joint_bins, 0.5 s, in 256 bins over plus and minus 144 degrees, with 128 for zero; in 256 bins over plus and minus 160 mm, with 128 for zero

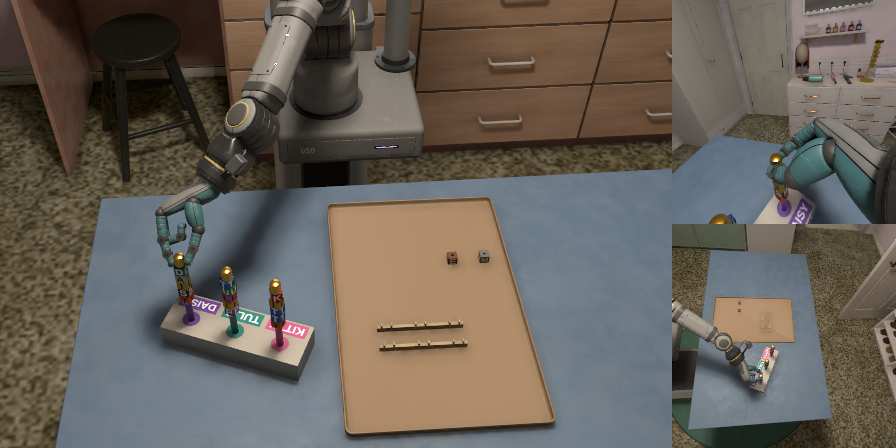R joints -2 27 -25 95 126 -20 -37, 604 -244 1017, 74 -3 -67, -9 -99 -6, 4, tips 14 27 104, 14 50 106, 6 37 55. Torso joints 515. Base. Camera 1371 -81 1852, -70 5 -71, 8 100 0

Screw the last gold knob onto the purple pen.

129 127 129 128 128 128 127 0 128 130 127 128 126 127 128 128 126 128 128 128 128
